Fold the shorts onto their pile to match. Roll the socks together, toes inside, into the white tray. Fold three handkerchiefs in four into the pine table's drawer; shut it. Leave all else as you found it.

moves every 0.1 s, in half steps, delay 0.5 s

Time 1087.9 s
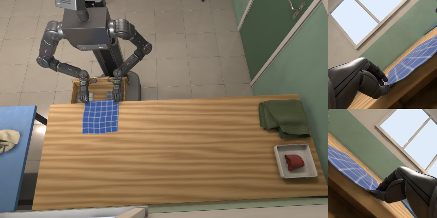C568 R361854410506572431507431428000t512533605i518543606m504548605r489542603l476543592e286820480 L413854412499571430501570571006t513473604i517454606m503455606r489458602l477456592e466826513

Rt501512497i499496499m500497498 Lt500493500
Rt502519494i499493498m500497497 Lt500491499
Rt503524491i499490496m501496496 Lt500492498i499502499m500503498
Rt503523492 Lt501487495i499506497m500505497
Lt501481492i499510496m501506496
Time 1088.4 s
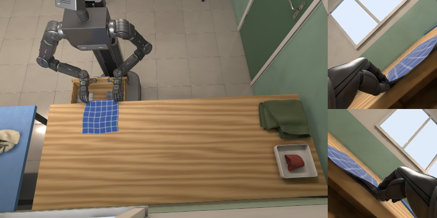C568 R361854410506572431507431428000t512533606i518542605m503543607r489538603l476540592e286820480 L413854412499571430501570571000t513470605i518459605m503461606r489461603l476460592e466826513

Lt502480492i499511496m501506497
hold
hold
hold
hold
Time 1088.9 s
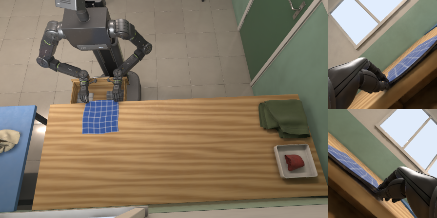C568 R361854410506572431507431428000t512536606i518542605m504545606r489538603l476540592e286820480 L413854412499571430501570571000t513467606i518457606m503460606r489462603l476460592e466826513

Le518496480
L498500501e546490448
Le565484418
Le569476403
L503500501503500501500e564472397
Le554468396
Le544466396
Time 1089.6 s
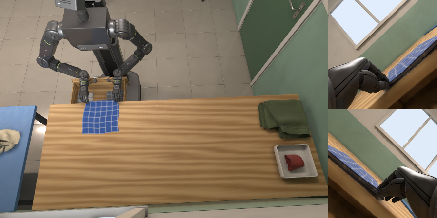C568 R361854410506572431507431428000t512536605i518542605m504545606r489538603l476540592e286820480 L413854412499571430501570571000t513466605i519458606m503461606r489462603l476460592e467826513

Le533464397
Le524462398
Le514468416
hold
hold
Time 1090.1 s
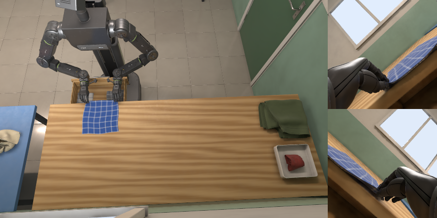C568 R361854410506572431507431428000t512536605i518542605m504545606r489538603l476540592e286820480 L413854412499572430501570572000t513465605i519458606m503462606r489462603l476460592e479822494

hold
hold
hold
hold
R499498510503500501500 L499496510502500499500
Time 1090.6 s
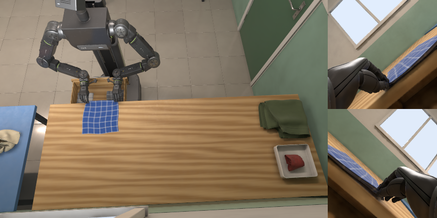C568 R361854410506572431507431428000t512536605i518542605m504545606r489538603l476540592e286820480 L413854412499572430501570572000t513465605i519458606m503462606r489462603l476460592e484815475

R499494522504500500500 L500492519504500500500e505502516
R498490532509500499500 L499488529507500500500e506504529
R500486538511500498500e491496524 L498484534510500501500e508504540
R499480540515500498500e490496534 L498478539514500503500e511502545
R499474536518500496500 L499472536518500506500e514498541
R498468520522500494500 L501468521521500508500e515492524
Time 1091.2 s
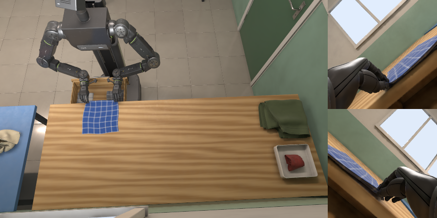C568 R361854410506572431507431428000t512536605i518542605m504545606r489538603l476540592e286820480 L413854412499572431501569572000t513465605i519458606m503462606r489462603l476460592e485815475

R498464501525500491500 L503464501522502510500
R500460481525498491500 L502460480522502510500
R502458468524498493500 L502456468522502510500
R501458464522498494500 L501456464521502508500
R500458462523498495500 L503458463523502507500
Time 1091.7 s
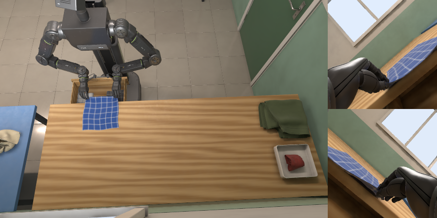C568 R361851418508578438507438422000t512536605i518542606m504545607r489538603l476540592e284819485 L413851419498578437500563578000t513465605i519458606m503462606r489462603l476460592e486815482

R499458461526498496500 L502460461525502506500
R501458460527496495500 L501460460528504507500
R503460458530496496500 L501460460529504508500
R501462460530496496500 L503462458530504507500
R501466460528496497500e501472429 L503466458529504505500
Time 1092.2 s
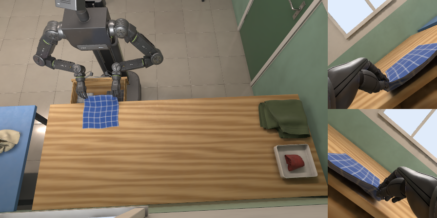C568 R361844415512587453504452412000t512536605i518542606m504545607r489538603l476540592e282817480 L413843416491587451497549587000t513465605i519458606m503461606r489462603l476460592e489812479

R501470460528496497500e500470432 L503470458528504504500
R501476460529494498500e503468432 L502474461528504504500
R502480461531494500500e502462431 L500480462530506503500e496470448
R503484463532494502500e498446424 L501484464532506502500e496462444
R500486462533494501500m500492496e498438424 L500486462533506501500e495454439
